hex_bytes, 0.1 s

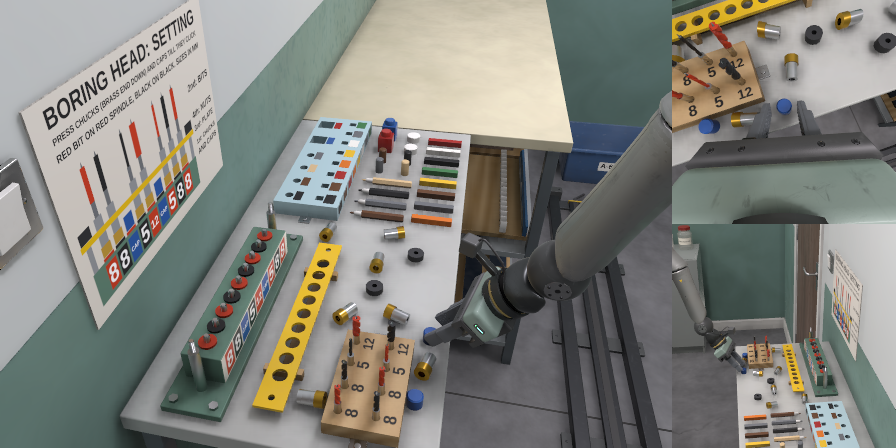R 148 662 637, -57 77 30, 47 0 88, 37. Base. Camera 1515, -1 59 81, 100 2 0

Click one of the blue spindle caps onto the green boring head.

7F4803832800800800A9E800800800
